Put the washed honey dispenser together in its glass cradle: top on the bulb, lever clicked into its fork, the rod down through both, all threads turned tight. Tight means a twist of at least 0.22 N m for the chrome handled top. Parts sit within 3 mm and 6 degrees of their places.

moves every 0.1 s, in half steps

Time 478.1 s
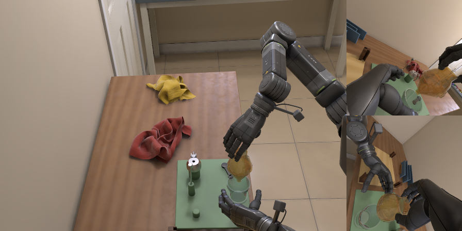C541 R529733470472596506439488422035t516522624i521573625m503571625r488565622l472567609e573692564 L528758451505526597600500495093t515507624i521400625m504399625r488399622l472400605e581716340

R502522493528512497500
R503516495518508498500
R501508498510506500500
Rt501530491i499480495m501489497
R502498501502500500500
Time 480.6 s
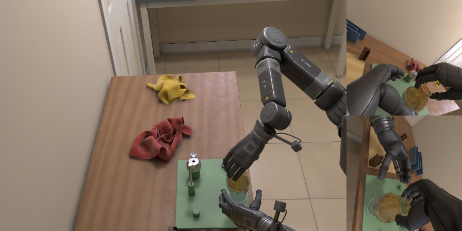C541 R529755471474594522434500425040t514519624i521575626m503573626r488567622l472569609e564693555 L528758451505525597600500495093t515507624i521400625m504399625r488399622l472400605e581716340

R499448502498502500500t500494500i500505500m500505500r500507500l500507500
R478440518493512498500t500490500i500510500m500510500r500514500l500514500
R453448536491522496500t501487500i500514500m500514500r500518500l500519500
R434466549488530495500t501491500i500509500r500515500e515508521
R429480553486534493500i500503500e511510518
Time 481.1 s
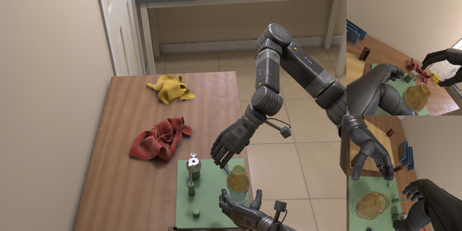C541 R520743477480596520423497436066t515506625i521589626m503587626r488586622l472590609e568692560 L528758451505526597600500495093t515507624i521400625m504399625r488399622l472400605e581716340

R427488555486534493500
R427490555486534493500m501500500
R434502551486536493500
R441518545486536493500
R451540537486534493500
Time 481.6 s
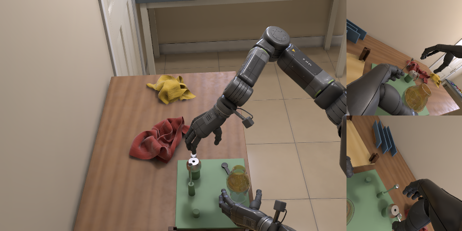C541 R502744490493599511407497464069t515505624i521589626m504589626r488589622l472589609e568697563 L528758451505526597600500495093t515507624i521400625m504399625r488399622l472400605e581716340

R462558530486534495500e487520499 L502498500
R471564524488532495500e487518497
R478558518489526497500e487520499
R484542512491518498500
R492526508496512499500
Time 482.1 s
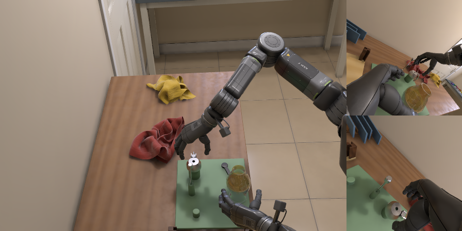C541 R493759496499600501401499489069t515505624i521589626m504589626r488589622l472589609e565702563 L528758451505526597600500495093t515507624i521400625m504399625r488399622l472400605e581716340

R499510502
hold
R501496498500500500500
hold
R502500500 L503500503
R502518501 L504508524
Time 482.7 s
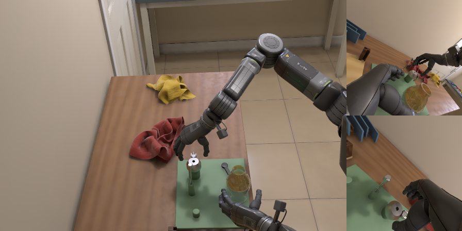C541 R493760496500600500400500492069t515505624i521589626m504589626r488589622l472589609e565703562 L528758451505526597600500495093t515507624i521400625m504399625r488399622l472400605e580716340

R503538503500502500500 L503518547
R503550503 L504522567
R502550501t500502500i500499500m500497500r500498500l500499500 L505520571t500496500i500504500m500502500r500503500
R502540500t500505500i500497500m500495500r500496500l500497500 L506514558t500494500i500506500m500505500r500505500l500502501
R502524500m500495500r500496500l500497500e495506497 L504508534t500494500i500506500r500505500
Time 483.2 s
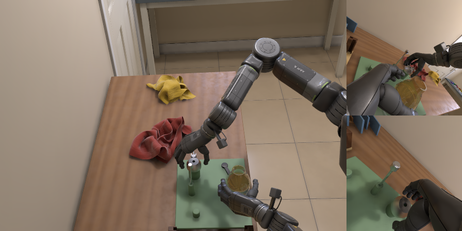C541 R493772497500600500400500493065t515507624i521588626m504586626r488587622l473586610e563708563 L528763467505526597600500495086t515503624i521404625m504401625r488402622l472400605e569715355

R503510497t500504500i500497500m500495500r500495500l500500499e497496495 L505502513t500495500i500506500m500505500r500505500l500502501
R503500497t500504500i500497500m500494500r500495500l499502498e497500497 Lt500494500i500506500m500505500r500505500l500502501
Rt500504500i500497500m500494500r500495500 Lt500494500i500506500m500505500r500505500
Rt500504500i500496500m500494500r500495500l499507498 L502498500t500494500i500506500m500505500r500505500l500502501
Rt500504500i500496500m500494500r500495500 Lt500495500i500506500m500501500r500505500l500503501
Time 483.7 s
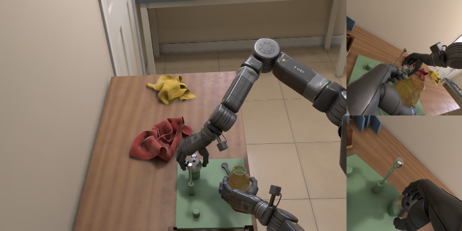C541 R493774497500600500400500493052t515513624i521583626m504578626r488580622l472587609e563708563 L529764469505526597600500495071t515496624i521413625m504408625r488409621l472403606e568715357

Rt500504500i500496500m500494500r500495500 Lt500499500i500501500m500499500r500501500l500503501
Rt500499500i500495500m500499499r500495500 Lt500486500i500506500m500503500r500502500l500507502
Ri500495500r500495500 Lt501471498i500514500m500508500r500503500l500508502
Ri500494500r500494500 Lt502461494i500520498m500511499r500505500
Rt500507499i500496499m500497499r500497500l500499500 Li499520498m500511499r500506500
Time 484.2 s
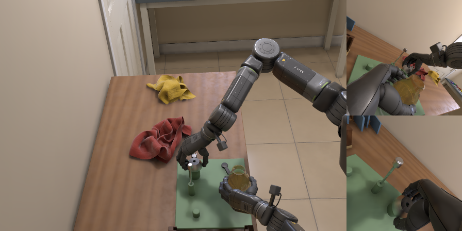C541 R493774497500600500400500493049t515512625i521577626m504576625r488572622l472591609e563708563 L529764469505526597600500495066t516492625i521414625m504408626r487411621l472413609e568715357

Rt501521497i500490498m500493499 Li499521498m501512499l500502500
Rt502533492i500483496m500490498l500498501 Lt501464493
R501480498t503535490i500481495m500489497l500497501
R501456498t503535490i499479495m500487496r500499500
R507428494500494500500i499478495r500498500l500499500
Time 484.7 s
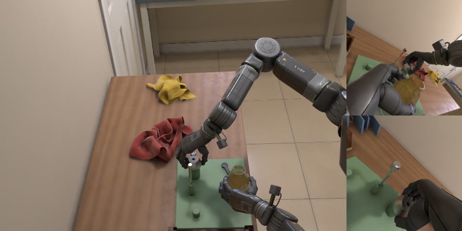C541 R493770497500600500400500493044t515517624i522577625m504575625r488570622l472587610e563707563 L529764469505526597600500495066t516492625i521414625m504408625r487411622l472415609e568715357

R514410490500482500500e520468505
R523404484500472500500
R530408478500466500500
R540426470500462500500l501499500
R551448463500462500500
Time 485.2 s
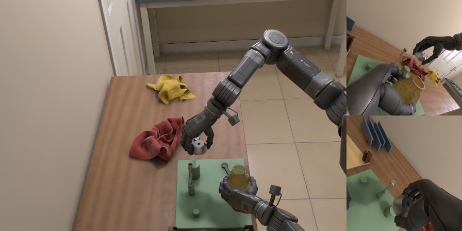C541 R499748493500600500405500468044t515517624i522577625m504575625r488568622l472587610e569701565 L529764469505526597600500495066t516492625i521414625m504408625r487411622l472415609e568715357

R565470453500462500500
R575486444500460500500
R580496439500460500500e504492499
R582500439500462500500
R577502444500464500500
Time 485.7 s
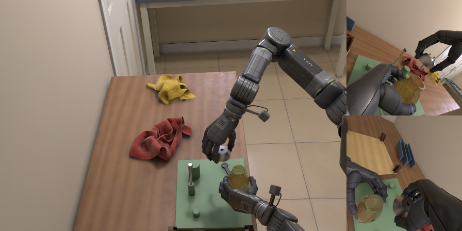C541 R518744479499600500423500437044t515517624i522577625m504575625r488568622l473586610e570699566 L529764469505526597600500495066t516492625i521414625m504408625r487411622l472415609e568715357

R568504450500466498500
R547512466500474498500
R524520482500482500500
R507518496500490500500
R502508500
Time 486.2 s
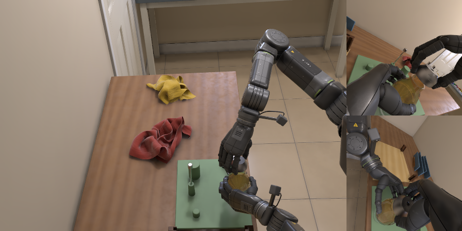C541 R529748472500600500438500422044t515517624i522577625m504575625r488568622l473586610e569701565 L529764469505525597600500495066t516492625i521414625m504408625r487411622l472415609e568715357

Lt500464493r501506500
hold
hold
R502500500
R501506498
R500510498
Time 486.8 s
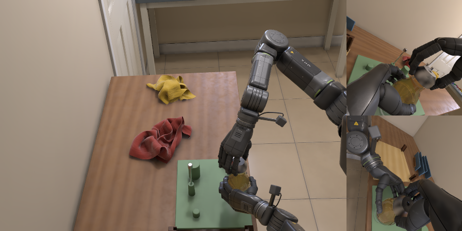C541 R529750471500600500438500422044t515517624i522577625m504575625r488568622l473586610e568701565 L529764469505526597600500495066t516492625i521414625m504408625r488411622l472415609e568715357

R500510498
R502508500
R504508499
R501510498
R501510498
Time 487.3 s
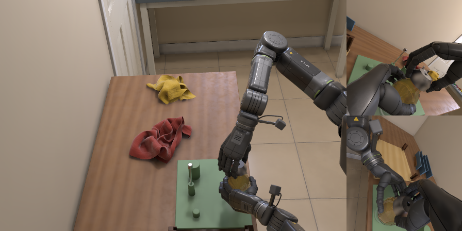C541 R528753471500600500438500422044t515517624i522577625m504575625r488568622l473586610e568703565 L529764469505526597600500495066t516492625i521414625m504408625r488411622l472415609e568715357

R502510500
R502508500i498478495m501486496l500499500
R502510500e500498498
R502510500
R502496500
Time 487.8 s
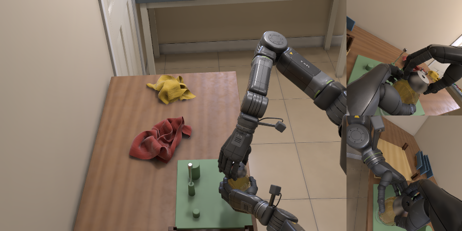C541 R528754471499600500438499421044t516517624i521577625m504575625r488568622l473585610e568703565 L529764469505526597600500495066t516492625i521414625m504408626r488411622l472415609e568715357

hold
hold
R502498500 Lt499465493m500513499
hold
hold
R502498500500532500500
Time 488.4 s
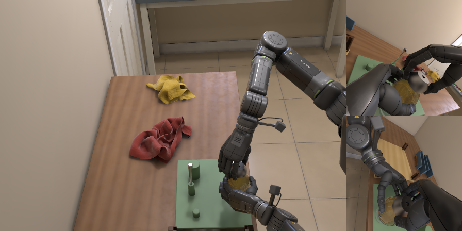C541 R528754471500600500436500423044t516517624i521577625m504575625r488568622l473585610e568703565 L529764469505525597600500495066t516492625i521414625m504408626r488411622l472415609e568715357

R502498500500564500500
R503500497502582500500
R501500498502590500500
R501500498500598500500 L501498498
R503500497500602500500e464444406
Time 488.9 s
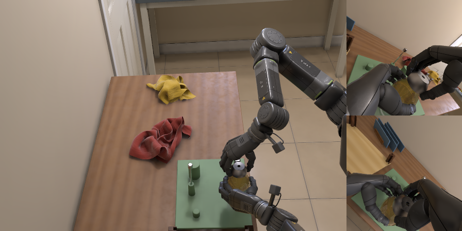C541 R528754471500600500400500493044t515517624i521577625m504575625r488568622l473585610e562692553 L529764469505525597600500495066t516492625i521414625m504408626r488411622l472415609e568715357

R503500497500604500500
R501500498500604500500
R501500498500604500500e472470396
R501500498500602500500
R503500497500596500500e484488418
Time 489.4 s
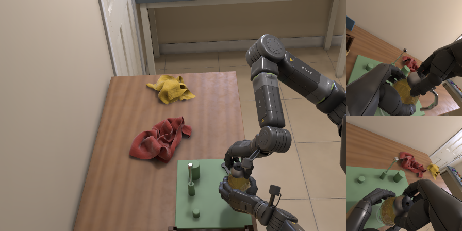C541 R528755471499600500435499576044t515517624i521576625m504575625r488568622l473585610e555683528 L529764469505525597600500495066t515492625i521414625m504408626r488411622l472415609e568715357

R501500498500584500500e499480428 Lt499469495i499518498m501511499r501505500
R501500498500554500500 Lt499487499i500508500m500504500r500502500
R501500498500522498500 L502496501t500501500i500499500m500499500r500499500
R502500500498506499500 Lt500501500i500499500m500499500l500499500
L502496501t500501500i500498500m500498500r500498500l500497500
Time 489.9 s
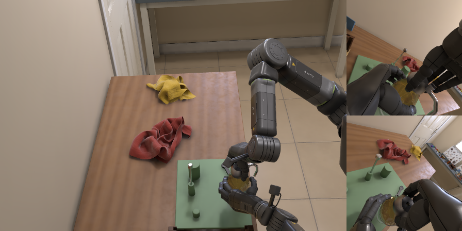C541 R528755471500600500463500593044t514517624i521577625m504575625r488568622l473585610e555680518 L529764469505526597600499495070t515495625i521412625m504407626r488410622l472414609e568715357

Lt500501500i500498500m500498500r500498500l500497500
R501498498500498500500 Lt500504500i500496500m500496500r500495500l500495500
R502494500 Lt500509500i500493500m500493500r500493500l500492498
R502486500500498500500 Lt500507500m500495500r500495500
R502486500500476500500 Li500497500m500499500r500499500l500495498
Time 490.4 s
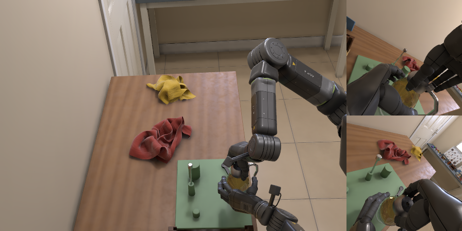C541 R528753471500600500461500592044t515517624i520577625m503575625r488568622l473585610e555680518 L528763469505525597600500495085t515503625i521405626m504400626r487403622l472405607e568715357

R502490501500444500500e513492536 Lt500499500m500503500
R503496503500418500500t502534490m502486496e516496558 Lt500499500m500504500
R503496503498404500500 Lm500504500
R502498501500398500500
R502498501500396500500e525530601
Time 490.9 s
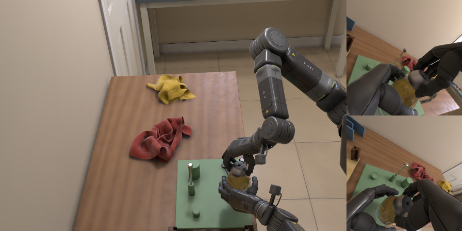C541 R529753471500600500406500535044t515517624i521577625m505575625r488568622l473585610e559681535 L529763469505526597600500495082t515502625i521405626m504405626r487404622l472403606e568715357

R502498501500398500500
R502496501500396500500
R502496501500400500500e531558593
R500496502500404500500
R500496500498410500500
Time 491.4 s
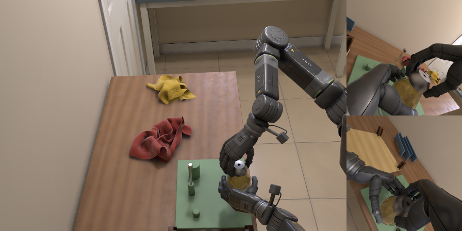C541 R529753471500600501415500447044t515517624i521577625m505575625r488568622l473585610e566694559 L529763469505526597600500495082t515502625i521405626m504405626r487404622l472403606e568714357

R500498500498416499500
R500502500500442500500
R500508498500474500500e501508506 Ll501499500
R503508497 Lt500496500i500505500m500504500r500505500l501503501
L504500499
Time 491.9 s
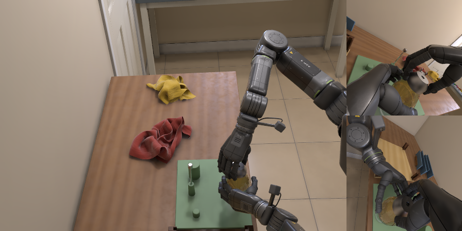C541 R528755471500600500438500421044t515517624i521577625m505575625r488568622l473585610e568701565 L529763469505526597600500495078t515500625i521408626m504406626r488407622l473406607e568715357

Lt500496500m500504500r500505500l500505502
Lt500496500i500504500m500499500r500505500l499506501
Lt500496500i500505500r500505500l499505501
Lt500496500r500505500l500503500
Lt500496500i500505500r500499500l500499499
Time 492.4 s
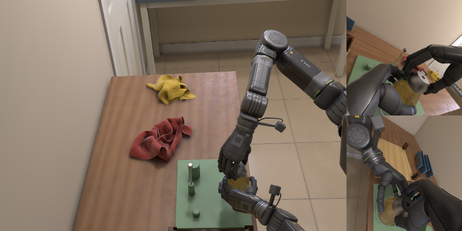C541 R528755471500600500438500421044t515517624i521577625m505575625r488568622l473585610e568701565 L529764469505526597600500495070t515495625i521413625m504406626r488411622l473418611e568715357

Lt500494500i500503500m500502500r500501500l499495498
Lt501480499i499510500m500506500r500503500
R502498500500520500500 Lt502467495i499517499m500509499r500505500
R502498500500550500500 Lt502465494i499519498m500510499r500506500
R501500498500574500500 L501498498t501464493i499522498m500512499l499498499
R503500497500588500500e470470452 Li499522497m501513499r500507500l499499499
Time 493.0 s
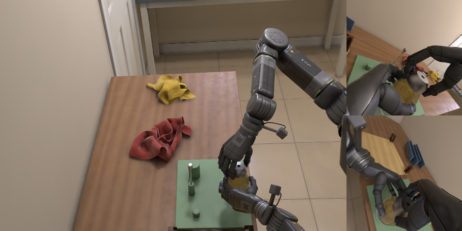C541 R528755472500600500417500444044t514517624i521577625m505575625r488568622l473585610e567697562 L529764469505526597600500495066t516491625i521414625m503407625r487411622l473416611e568715357

R503500497500596500500 Ll499499499
R501500498500600500500 Ll499498498
R503498495500602500500
R503498495500606500500e465454391
R501500496500606500500e478450388
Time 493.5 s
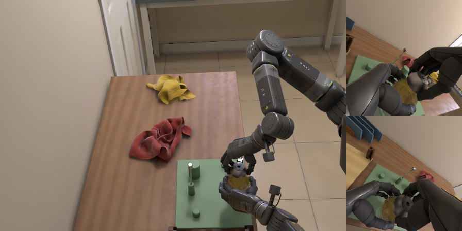C541 R528755471500600500405500531044t513517624i521576625m505575625r488568622l473585610e557687540 L529764469505526597600500495065t516492625i521415625m504408625r487412622l472416609e568715357

R501500498500606500500
R503498497500600500500e483484414
R501498498500590498500t506534490i499479495m500485495e490486426
R501498498500566498500 Lt500479498i500512500m500506500r501503500
R503498497500534498500 L502496501t500498500i500501500m500501500r500501500
